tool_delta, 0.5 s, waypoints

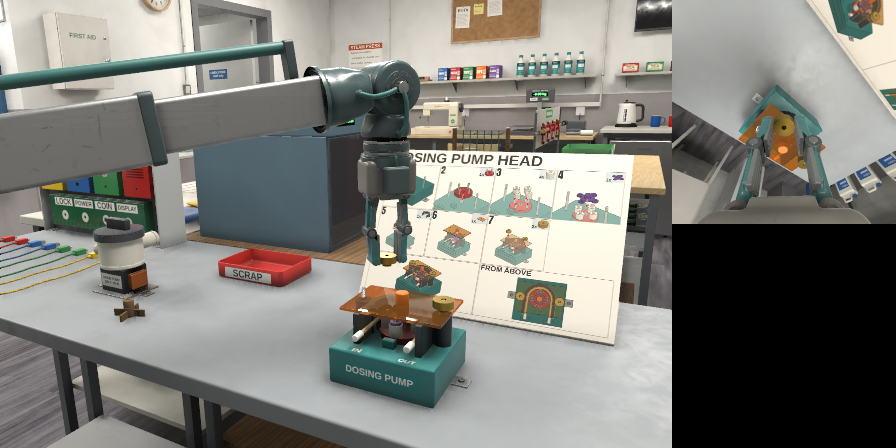R 68 213 733, 0 100 0, 97 0 26, 27. Base. Camera 1241, -1 23 97, 100 3 0

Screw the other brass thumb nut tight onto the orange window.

R474462501500500364473 B500500500
